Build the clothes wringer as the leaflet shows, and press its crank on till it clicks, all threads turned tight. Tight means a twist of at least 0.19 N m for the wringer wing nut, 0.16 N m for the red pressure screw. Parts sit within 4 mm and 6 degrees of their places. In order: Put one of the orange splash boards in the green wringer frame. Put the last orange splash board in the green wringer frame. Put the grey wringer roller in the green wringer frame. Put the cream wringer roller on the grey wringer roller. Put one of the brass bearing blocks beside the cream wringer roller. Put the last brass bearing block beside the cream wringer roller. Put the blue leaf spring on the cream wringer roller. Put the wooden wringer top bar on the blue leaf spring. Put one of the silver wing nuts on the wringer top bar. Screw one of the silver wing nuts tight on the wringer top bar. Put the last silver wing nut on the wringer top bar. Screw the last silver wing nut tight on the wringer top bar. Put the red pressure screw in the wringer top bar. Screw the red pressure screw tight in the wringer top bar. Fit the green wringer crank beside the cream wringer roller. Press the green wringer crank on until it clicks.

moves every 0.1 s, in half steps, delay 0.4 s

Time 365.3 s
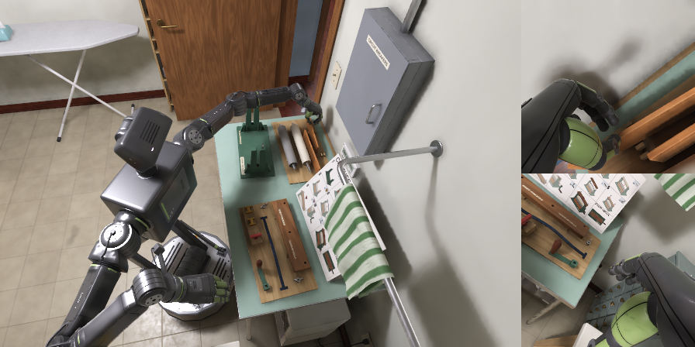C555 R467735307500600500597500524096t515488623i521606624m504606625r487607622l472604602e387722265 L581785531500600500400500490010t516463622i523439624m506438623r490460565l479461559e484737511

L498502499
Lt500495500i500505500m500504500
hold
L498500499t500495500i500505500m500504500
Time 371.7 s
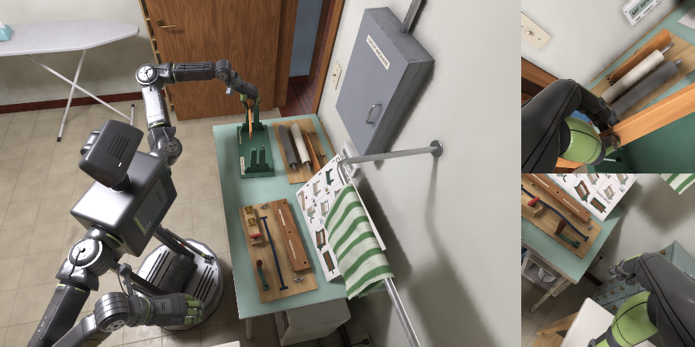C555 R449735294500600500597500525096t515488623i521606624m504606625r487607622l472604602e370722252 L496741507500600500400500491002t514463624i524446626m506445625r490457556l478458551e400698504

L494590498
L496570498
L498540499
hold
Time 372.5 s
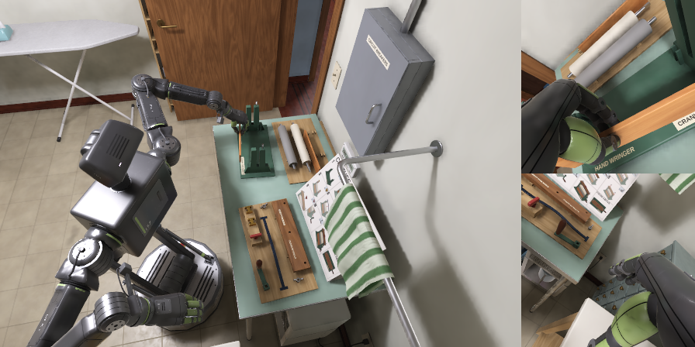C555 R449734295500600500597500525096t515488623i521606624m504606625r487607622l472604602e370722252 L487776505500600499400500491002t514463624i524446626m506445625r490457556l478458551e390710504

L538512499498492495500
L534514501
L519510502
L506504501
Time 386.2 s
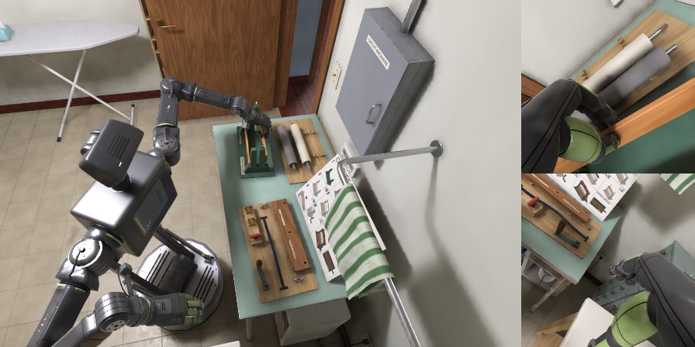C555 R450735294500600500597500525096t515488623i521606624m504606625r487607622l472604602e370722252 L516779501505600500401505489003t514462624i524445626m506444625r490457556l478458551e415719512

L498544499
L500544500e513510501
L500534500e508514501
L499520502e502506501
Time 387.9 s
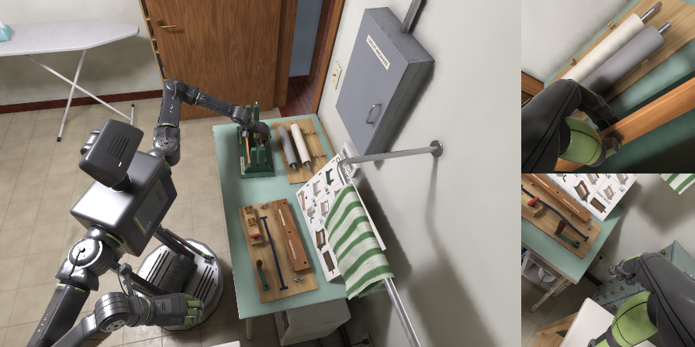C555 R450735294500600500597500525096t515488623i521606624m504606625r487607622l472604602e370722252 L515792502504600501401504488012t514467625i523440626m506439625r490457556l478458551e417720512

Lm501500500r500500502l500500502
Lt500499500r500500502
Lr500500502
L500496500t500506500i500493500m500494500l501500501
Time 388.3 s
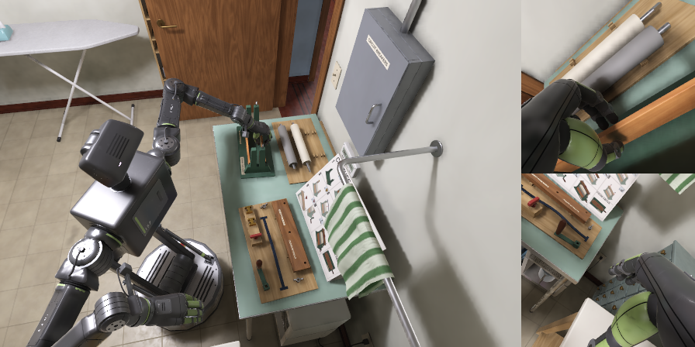C555 R449735294500600500597500525096t515488623i521606624m504606625r487607622l472604602e370722252 L515792501504600501401504488021t515471625i523436625m506435625r490460563l478460557e418720512

L504470500t500516500i500485500m500485500r500500501
L515444500
L551450502499498502500
L591472506498496504500
L612496507498496506500
L611514506499496506500
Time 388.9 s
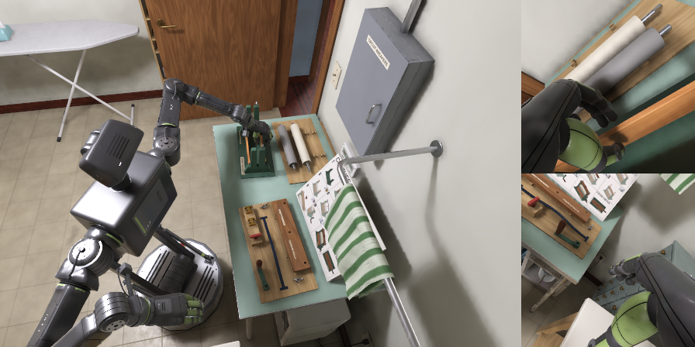C555 R450735295500600500597500525096t515488623i521606624m504606625r487607622l472604602e370722252 L515789501504600501401504488033t515477625i523429625m507429625r490459566l479460559e417720512

L592524504
L568526503502498501500
L536518502
L510508502501498498500
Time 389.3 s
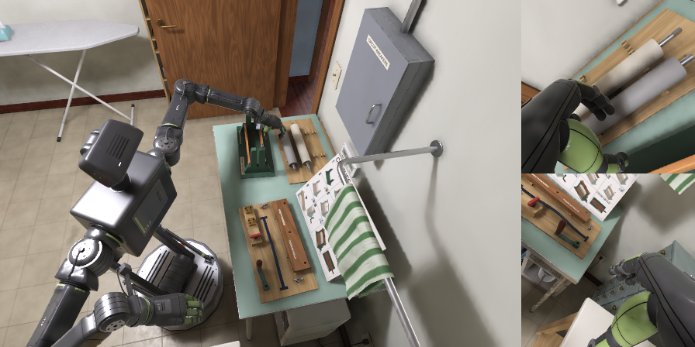C555 R449735294500600500597500525096t515488623i521606624m504606625r487607622l472604602e370722252 L532782502502600500401502486051t515486624i523421625m507420625r490459566l479460559e432721511

L499502502
hold
L498506499
L500528500
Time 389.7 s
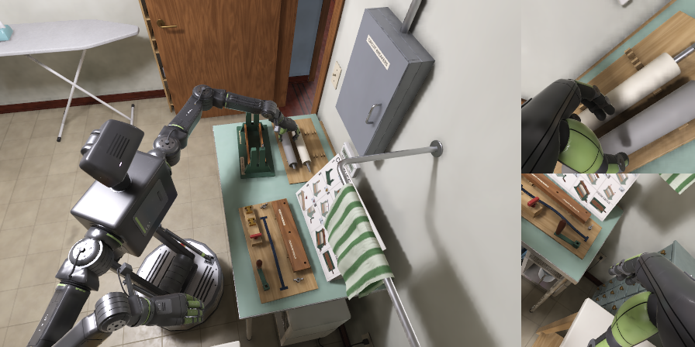C555 R450735294500600500597500525096t515488623i521606624m504606625r487607622l472604602e370722252 L547786503499600500401499484051t515487624i523421625m507420625r490459566l479460559e448725507

L499548502
L500554500
L498548499
L498526499
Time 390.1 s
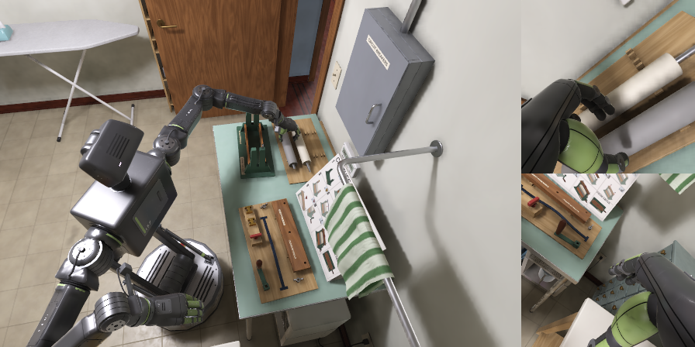C555 R450735294500600500597500525096t515488623i521606624m504606625r487607622l472604602e370722252 L547787503500600500401500484051t515487624i523421625m507420625r490459566l479460559e448725507

L497510501
L500502500
Lt500494500i500504501m500504501
hold
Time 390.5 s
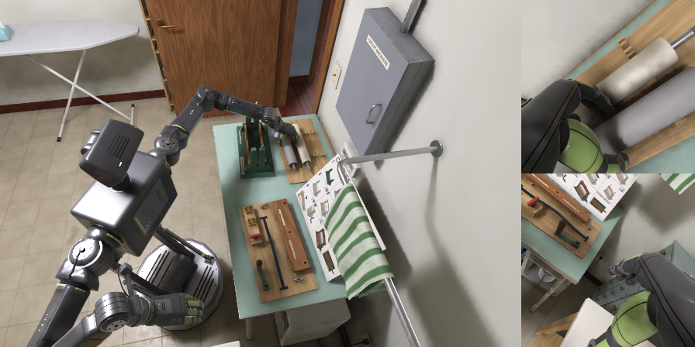C555 R450735294500600500597500525096t515488623i521606624m504606625r487607622l472604602e370722252 L547796503500600499401500484051t515487624i523421625m507420625r490459566l479460559e450726507

Lt500494500i500505500m500505500
Lt500495500i500501500m500500499
Lt499500500i500502500m500502500
Lt501480495i499512498m499511497r500500499l500500499
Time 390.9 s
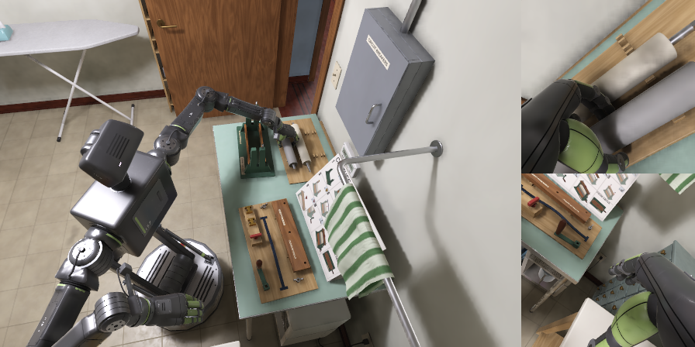C555 R450735294500600500597500525096t515488623i521606624m504606625r487607622l472604602e370722252 L547798503500600500401500484050t515486625i523421625m507421625r490459566l479460559e451726507

Lt504460485i498523494m499522493r500500497l500500497
Lt507448474i497530490m499528488
Lr500500497
Lt507448473i497531490m498529488r500500497l501499498
Ll501499498
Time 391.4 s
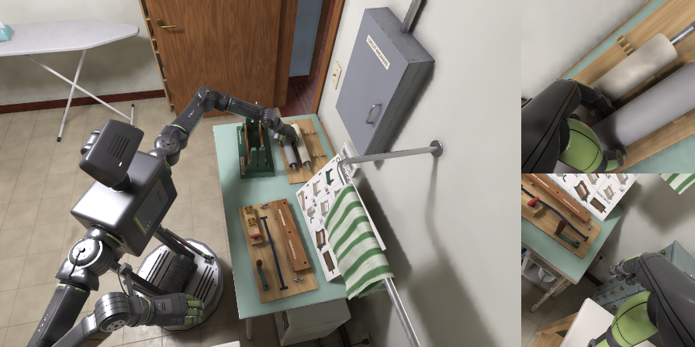C555 R450735294500600500597500525096t515488623i521606624m504606625r487607622l472604602e370722252 L547798503500600500401500484040t515480624i523425626m507424626r490459566l479460559e451726507

Lr500500497l500499498
hold
Lr500499497l500500498
hold
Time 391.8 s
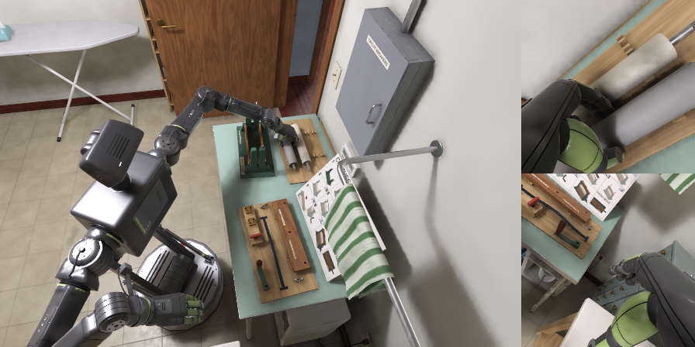C555 R450735294500600500597500525096t515488623i521606624m504606625r487607622l472604602e370722252 L547798503500600500401500484037t515478624i523425625m505425625r490460561l479460555e451726507

L497490501r500499498l500499498
L497470501
L496444500500500500500i498531489r499499498
L488422497
L472406495e459492515
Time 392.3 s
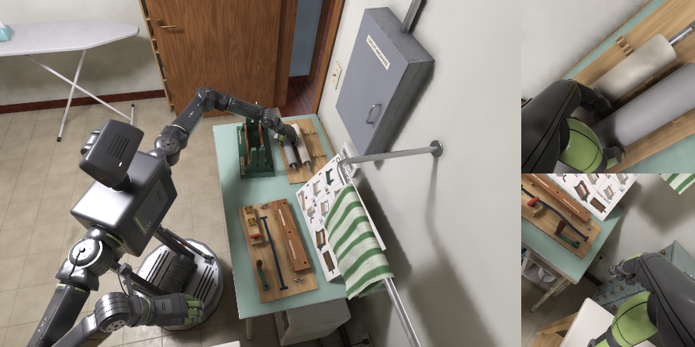C555 R450735294500600500597500525096t515488623i521606624m504606625r487607622l472604602e370722252 L547798503500600499401500484037t514478624i522426626m504426625r490459558l479459552e451726507

L455400494500502500500t504448472m502527488r500499500e445492516
L442400493500504500500e439494515
L438398493498504499500
L436398492498504499500
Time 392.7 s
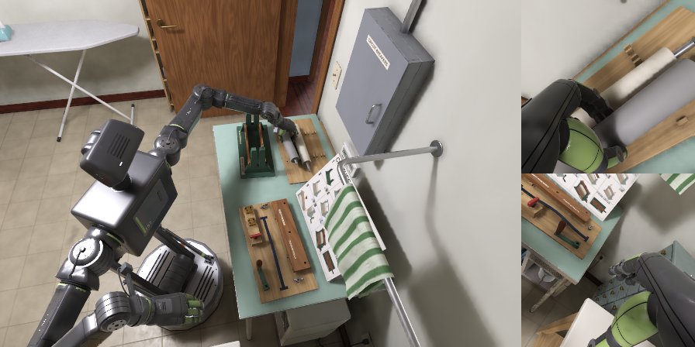C555 R450735295500600500597500525096t515488623i521606624m504606625r487607622l472604602e370722252 L545786503499600500401499484037t517478625i521426626m503427625r490458556l478458551e447725508

L436398492500504500500
L432402491500504500500
L428406491499504502500
L421426490499506502500e454506502
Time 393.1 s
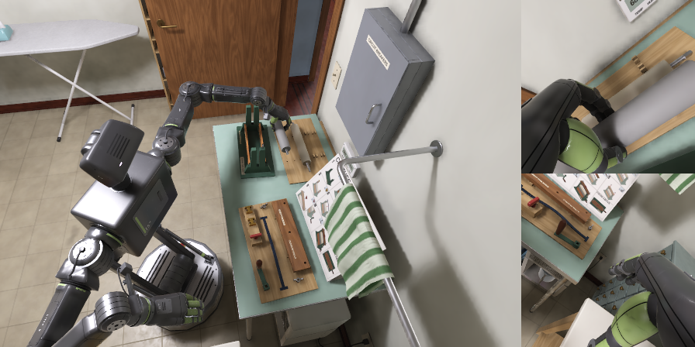C555 R450734295500600500597500525096t515488623i521606624m504606625r487607622l472604602e370722252 L533764503500600500401500486037t516479625i522426625m507427625r490457556l478458551e435723511

L415456490e441514501
L427494493500504500500e438510498
L454528496t504448472i499530490e445506496
L478536495e468508497
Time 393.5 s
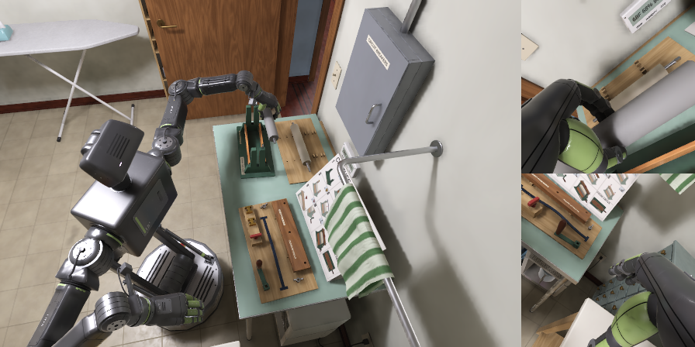C555 R450735295500600500597500525096t515488623i521606624m504606625r487607622l472604602e370722252 L518745501500600500401500489037t516479624i522426625m507427625r490457556l478458551e425722512

L493520497499502502500e487506499
Le500500500
Li495527490
hold
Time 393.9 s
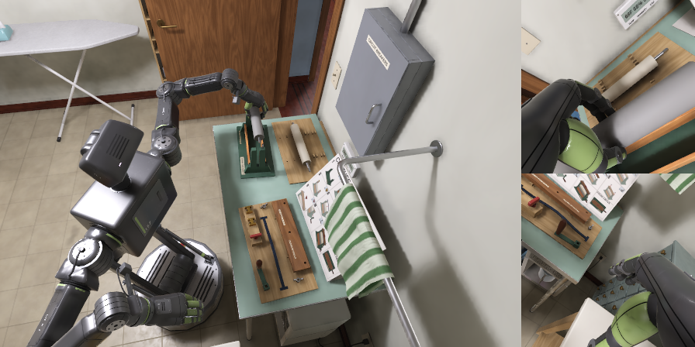C555 R449735295500600500597500525096t515488623i521606624m504606625r487607622l472604602e370722252 L505746500500600500400500491037t515479624i524427625m507426626r490457556l478458551e412724512

L501496498501500498500t513448473m496529487
L501498498500498496500
L498498499t514447472
L496498498500498496500
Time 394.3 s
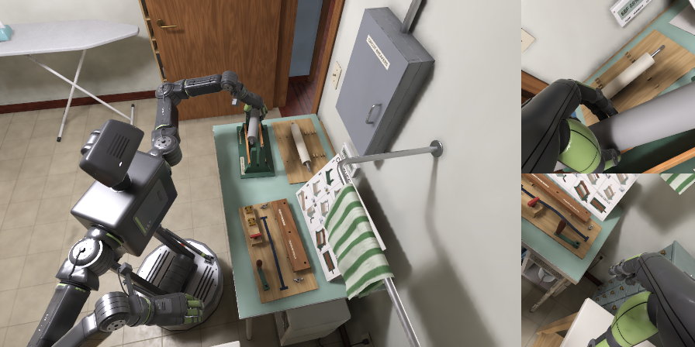C555 R450734295500600500597500525096t515488623i521606624m504606625r487607622l472604602e370722252 L505747500500600500400500492036t508478624i525428625m509425626r490457556l478458551e410725511

hold
L499498497500498496500
L501498498500498496500i498529490m502526488
L498498499502498496500
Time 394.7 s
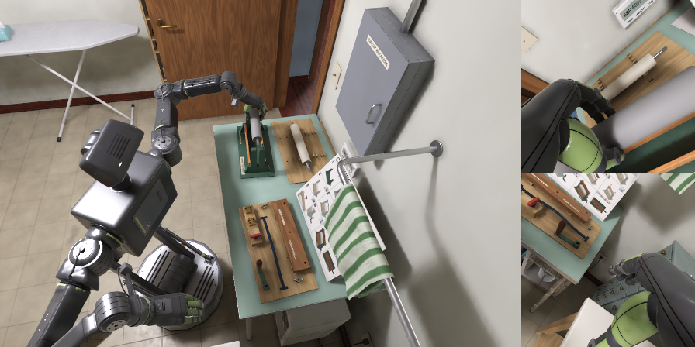C555 R450734295500600500597500525096t515488623i521606624m504606625r487607622l472604602e370722252 L505747500502600500400502491037t514479624i523427625m503427625r490457556l478458551e409725511

L498498499502500496500
L498498499500500496500
L499498497500498496500
L499500497501498494500
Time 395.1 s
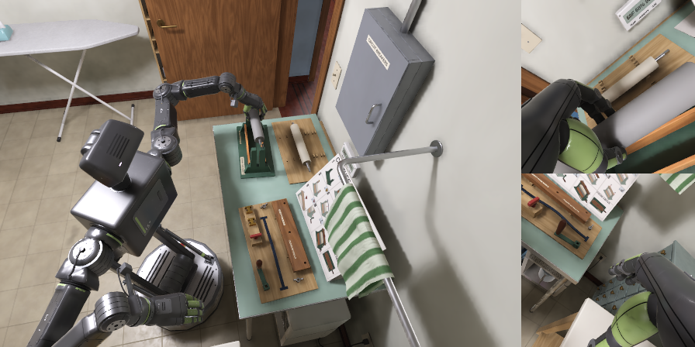C555 R450734295500600500597500525096t515488623i521606624m504606625r487607622l472604602e370722252 L505748500505600499401505490037t516479625i523427625m504427625r490457556l478458551e408726511

hold
L498498499500498496500
L498498499500498496500
L498498499502498496500
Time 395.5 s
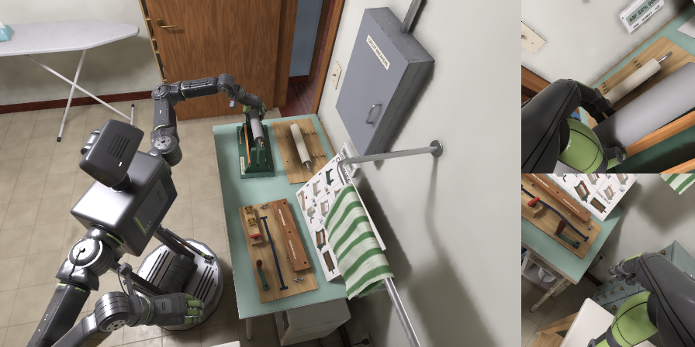C555 R450734295500600500597500525096t515488623i521606624m504606625r487607622l472604602e370722252 L505748500508600500401508489037t516479625i523427625m505427625r490457556l478458551e406727511

L499498497502498496500
L499498497500498496500
L498498499500498496500
L498498499500498496500
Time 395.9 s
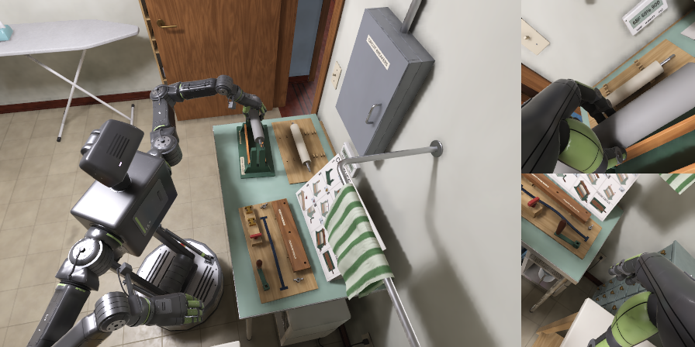C555 R450734295500600500597500525096t515488623i521606624m504606625r487607622l472604602e370722252 L505748500511599500401511488037t515479625i523427625m505427625r490457556l478458551e404727510

L496500498500498496500
L499498497500500496500t506446472m501526489
L499498497502500496500
L499498497502498496500
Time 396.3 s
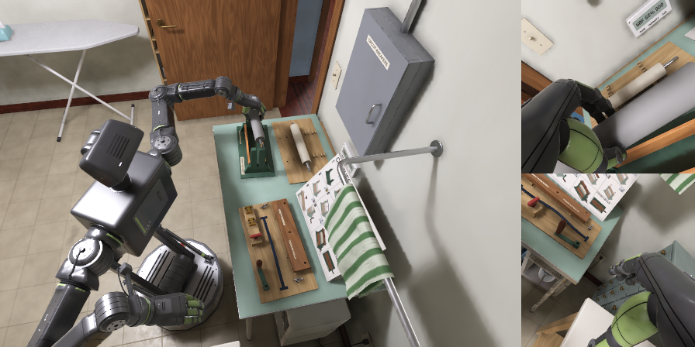C555 R450734295500600500597500525096t515488623i521606624m504606625r487607622l472604602e370722252 L505748500514599500402514486037t516479625i523427625m505427625r490457556l478458551e403728510

L498500499500498496500
L498498499500498496500
L498498499500498496500
L499498497500498496500
